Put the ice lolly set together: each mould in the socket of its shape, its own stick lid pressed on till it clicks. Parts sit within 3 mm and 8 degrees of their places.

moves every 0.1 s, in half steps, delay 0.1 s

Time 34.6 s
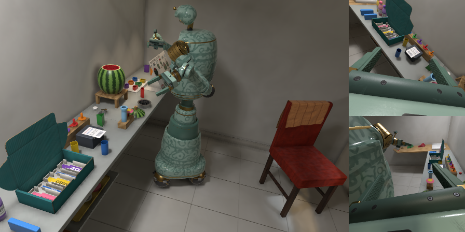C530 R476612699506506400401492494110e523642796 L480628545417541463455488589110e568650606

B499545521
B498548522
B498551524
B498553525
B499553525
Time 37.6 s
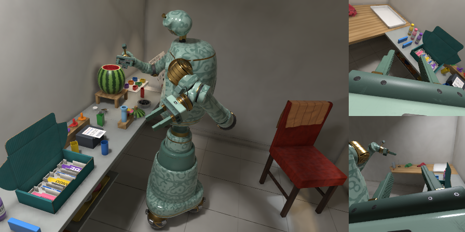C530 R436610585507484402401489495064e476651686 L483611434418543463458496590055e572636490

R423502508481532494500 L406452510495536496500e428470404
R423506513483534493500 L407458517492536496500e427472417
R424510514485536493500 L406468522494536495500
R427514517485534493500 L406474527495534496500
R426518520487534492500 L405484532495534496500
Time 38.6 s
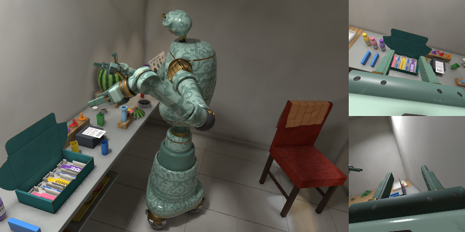C530 R395619594445466424417508556064e483663671 L431601448415549518523505597055e537616454

R449538521498528487500 L428538534503520508500
R462532515499522488500e458442569 L444536528505514507500
R468532520499520488500e448422586 L451536525505512507500
R461546532501524484500e462436557 L446546528507510510500
R456558528505528479500e471462521 L439560531512508514500
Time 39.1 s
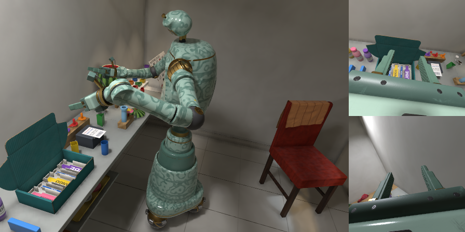C530 R383629600425473439434519573064e476653682 L413611456416543533538503592055e526613451

R457564523507530475500 L438572529516502516500
R462570522508528473500 L441580527519496516500
R469570519509524471500 L450580526520490515500
R477572516511522470500 L457582523522484514500
R486574508512518469500 L466584521520476511500
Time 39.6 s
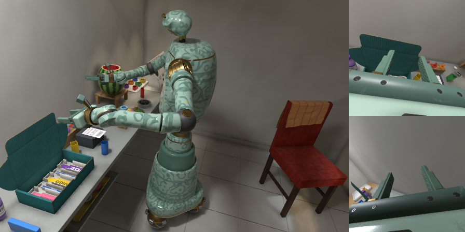C530 R373647605409496459459525588064e470647683 L397630463411527537537494593055e519617451

R492574503514516468500 L473586521520472508500
R498574501514512468500 L482584523521470502500
R503572498516510467500 L487584526520468498500
R511570492516506464500 L497580534519470492500e466462487
R518566487516502464500 L505578538515470487500e458460488
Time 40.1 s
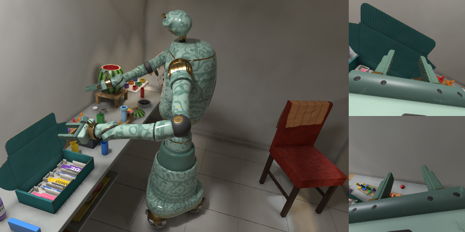C530 R372667605408528472477522595064e465645680 L391653470403520516512477597055e515625453

R524564485517500466500 L514576541513472481500
R527560483519496467500 L522574548513474476500
R532554480519492467500 L530568560511480470500
R537548479517490468500 L538558571509486467500
R540542477517488468500 L548544581506492464500
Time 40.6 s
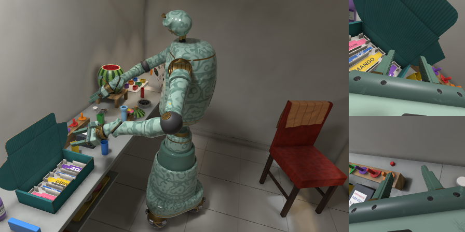C530 R379684601422559476479512597064e460641675 L396672483408539498484467593055e506622453

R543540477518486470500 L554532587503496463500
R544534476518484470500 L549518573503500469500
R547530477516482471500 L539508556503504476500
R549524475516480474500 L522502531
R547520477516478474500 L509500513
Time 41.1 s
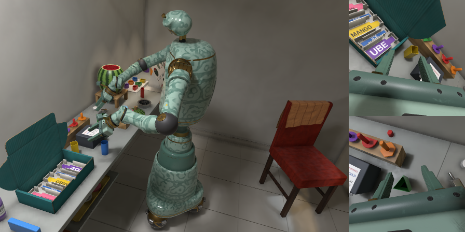C530 R391693595444580478466503594064e455637670 L408678501421562498475470592055e502624454

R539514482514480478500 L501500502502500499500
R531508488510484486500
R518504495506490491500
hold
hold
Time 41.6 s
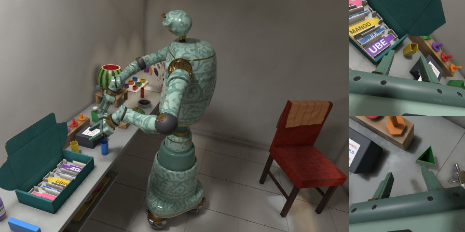C530 R399696591460589479453500588064e452634667 L408679502422562499475470592055e502625454

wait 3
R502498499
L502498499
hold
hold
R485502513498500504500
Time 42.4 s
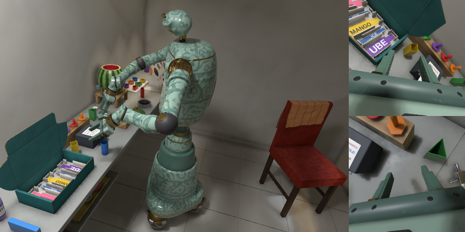C530 R399696591460589479454500589064e452634667 L408678502422562499475470592055e502624454

R468506530496500508500
R449510549494498512500
R439514555492498513500
R443520548494498512500
R453528533495498511500
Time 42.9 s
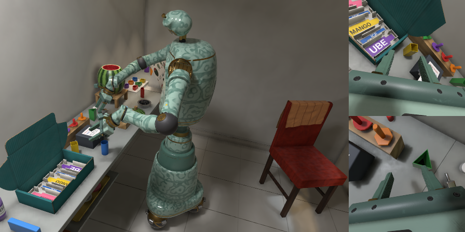C530 R389698600454585475453500588064e454634671 L408678502422562499475470592055e502624454

R466536514
R478542501
R487542492
R490536493
R495520496
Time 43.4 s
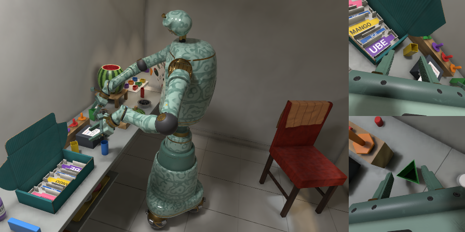C530 R381707603450582473452500588064e455638667 L408678502422562499474470592055e502624454

hold
hold
R500498500498500501460
R500498500498500501460
R501498502500500500460
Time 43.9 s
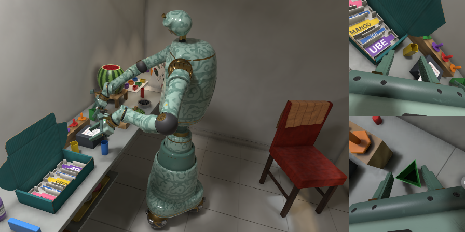C530 R380711602450582472452500588058e455639665 L408678502422562499475470592055e502624454

R501498502500500500490
R500494500500500500490
R503476500500502500490
R513454505500504500500
R543446519500514500500
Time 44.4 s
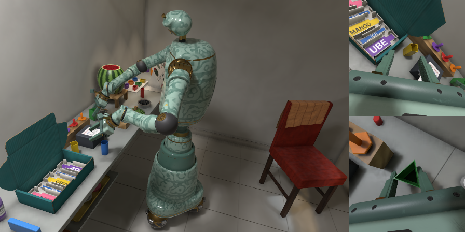C530 R380709603450582472453500588043e455638666 L408679502422562499475470592055e502624454

R572450532500526500500 L501498502
R590456541500534500500
R597460544500536500500
R599462543500536500500
R599462543500536500500
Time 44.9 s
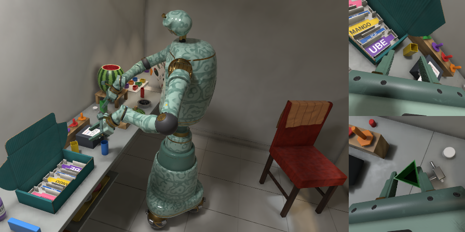C530 R398696611444582485474500597043e462638683 L408678502422562499475470592055e502624454

R600462545502536499500
R599464547500536497500
R594466556499538498500
R586468567500540500500
R573474579502540499500
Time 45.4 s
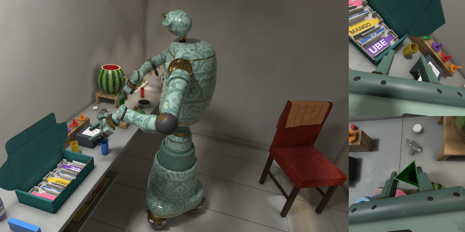C530 R422686622442582501503501600043e473641693 L408678502422562499475470592055e502624454

R556482583502538499500
R532490556502524499500
hold
hold
R500502500
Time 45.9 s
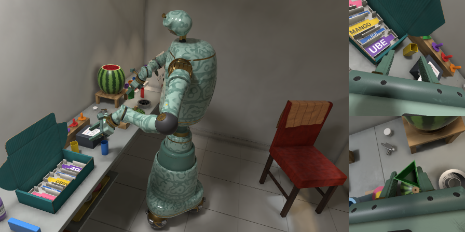C530 R436681639445582517531500595043e481641700 L408678502422562499475470592055e502624454

hold
hold
hold
hold
R509496547500516500500
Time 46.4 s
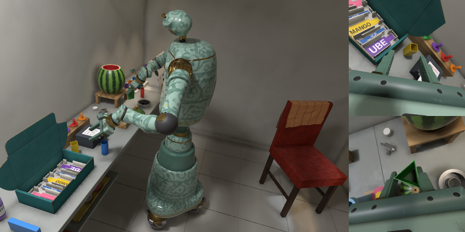C530 R436681639445582518531500595043e481641700 L408678502422562499475470592055e502624454

R515494597500532500500
R513496618500538500500
R505498619500536500500
R500500618500536500500
R500498618500536500500
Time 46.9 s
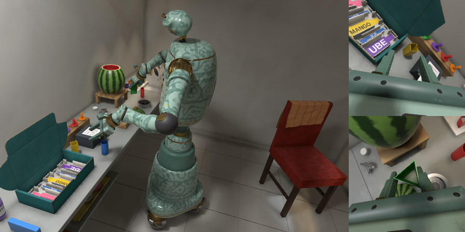C530 R437680665452582532556501583043e491631712 L408678502422562499475470592055e502624454

R503498618500536500500
R503500618500534500500
R503500615500534500500
R503498615502536499500
R503498615502536499500
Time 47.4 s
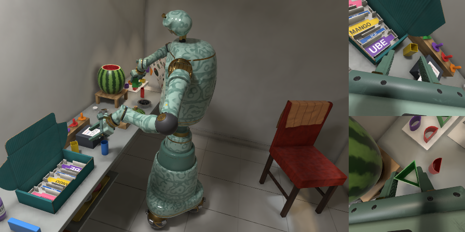C530 R437681696465582545580501560043e503616722 L408678502422562499475470592055e502624454

R501498616500534500500
R503498615500534500500
R505498614500534500500
R504498613501536502500
R504498613500536500500
